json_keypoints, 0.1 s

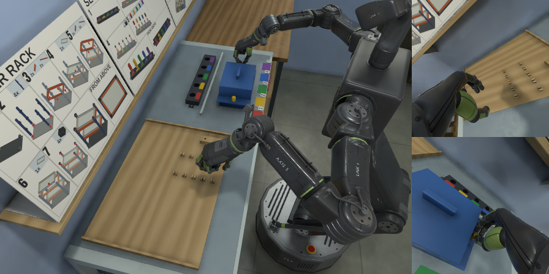R 547 -198 933, 0 1 -100, 96 28 0, 3, tips 15 38 124, 24 58 125, 6 55 125, -10 40 66, -22 39 60. L 347 465 1024, 0 -1 -100, -91 -42 0, 40, tips 15 -19 124, 23 -74 125, 6 -74 125, -10 -40 66, -22 -39 59. Base. Camera 112 956 1778, 32 -58 -75, -88 -48 0
{"right": {"points": [547.3, -198.9, 1052.6, 535.6, -201.4, 932.7, 558.0, -194.9, 932.6], "thumb": [15.0, 38.3, 124.2], "index": [24.0, 58.4, 125.0], "middle": [6.3, 54.9, 125.2], "ring": [-10.3, 39.9, 66.2], "little": [-21.8, 38.8, 59.8]}, "left": {"points": [347.0, 465.7, 1144.0, 319.5, 452.4, 1024.1, 374.3, 477.9, 1023.9], "thumb": [14.8, -18.9, 123.9], "index": [23.5, -74.3, 125.3], "middle": [6.5, -74.5, 125.2], "ring": [-10.1, -40.2, 66.0], "little": [-21.6, -39.5, 59.4]}, "base": [0.0, 0.0, 0.000]}

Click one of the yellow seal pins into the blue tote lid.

{"right": {"points": [547.2, -198.8, 1052.7, 537.1, -200.9, 932.7, 556.4, -195.3, 932.7], "thumb": [15.0, 42.3, 124.2], "index": [24.0, 54.4, 125.0], "middle": [6.3, 49.9, 125.2], "ring": [-10.4, 39.8, 66.2], "little": [-21.5, 38.8, 59.8]}, "left": {"points": [346.7, 465.7, 1144.0, 319.7, 452.4, 1024.0, 374.2, 477.8, 1024.0], "thumb": [14.9, -18.8, 123.9], "index": [23.4, -74.3, 125.3], "middle": [6.8, -74.6, 125.2], "ring": [-10.1, -39.4, 65.6], "little": [-21.0, -39.5, 58.7]}, "base": [-0.1, 0.0, 0.000]}
